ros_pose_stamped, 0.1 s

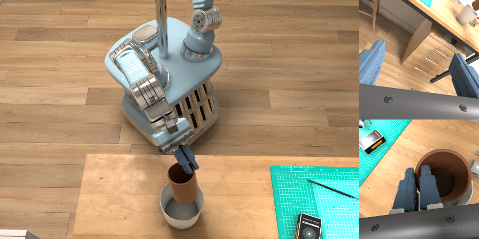R 636 -493 235, 81 -11 -58, -13 -99 0, 10. L 344 284 203, 66 -67 -33, -56 -74 38, 94. Camera 871 -760 1043, -38 37 -85, 70 72 0
right_pose: {position: {x: 0.6359, y: -0.4930, z: 0.2348}, orientation: {x: 0.887, y: -0.058, z: 0.458, w: 0.030}}
right_gripper: {position: 0.0098}
left_pose: {position: {x: 0.3445, y: 0.2842, z: 0.2027}, orientation: {x: 0.802, y: -0.153, z: 0.476, w: 0.326}}
left_gripper: {position: 0.0940}

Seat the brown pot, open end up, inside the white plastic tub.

right_pose: {position: {x: 0.6379, y: -0.5135, z: 0.2350}, orientation: {x: 0.885, y: -0.061, z: 0.460, w: 0.035}}
right_gripper: {position: 0.0002}
left_pose: {position: {x: 0.3445, y: 0.2841, z: 0.2027}, orientation: {x: 0.802, y: -0.153, z: 0.476, w: 0.326}}
